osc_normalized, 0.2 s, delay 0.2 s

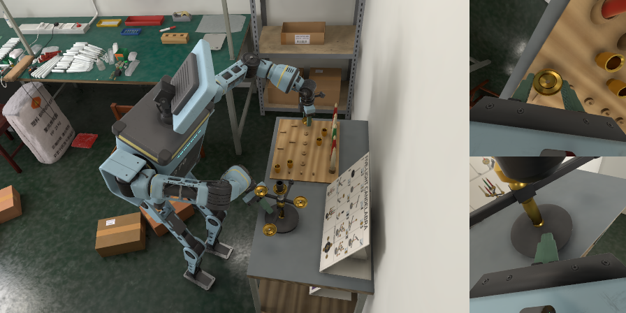R 463 49 32, 81 -24 -53, -29 -96 -1, 0. L 396 634 48, 0 0 -100, 64 -77 0, 53. Base. Camera 950 -772 1445, -41 54 -73, 86 49 -12

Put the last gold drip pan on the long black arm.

[0.000, 0.000, 0.000, 0.000, 0.000, 0.000, 1.00, 0.059, -0.232, 0.077, 0.000, -0.003, -0.012, 0.23, 0.000, 0.000, 0.000]
